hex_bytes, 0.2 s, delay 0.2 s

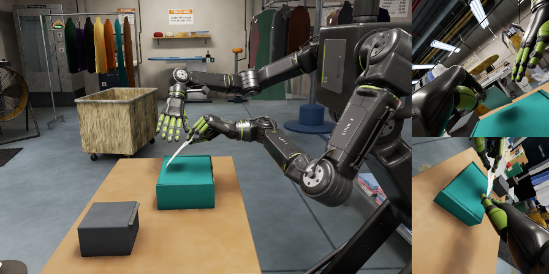R -118 333 1158, -17 99 0, 1 0 -100, 29, tips 56 104 74, 27 142 99, 5 153 102, -17 145 97, -40 123 85. L -50 291 976, -82 57 -3, 57 82 3, 0, tips 15 -43 124, 17 -54 125, 7 -45 63, -10 -42 56, -22 -42 51. Base. Camera 458, -1 28 96, 100 2 0

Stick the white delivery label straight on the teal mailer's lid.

8038047FC800800800B298008008008008008008008008008008008008008008007FC8B1806800800800FFF800800800800800800800800800800800800800800800800800800
